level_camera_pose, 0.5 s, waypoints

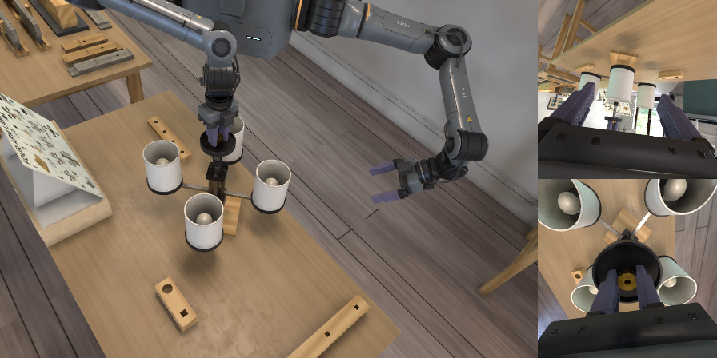R -46 760 747, 0 100 0, 75 0 66, 28. L 419 836 687, -78 62 7, -10 0 -100, 94. Base. Camera 1145, 10 77 63, 99 -12 0
R488690437500600500575500566028 L605709422422562507490500400094 B500500500

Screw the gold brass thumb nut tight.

R488690437500600500594500535020
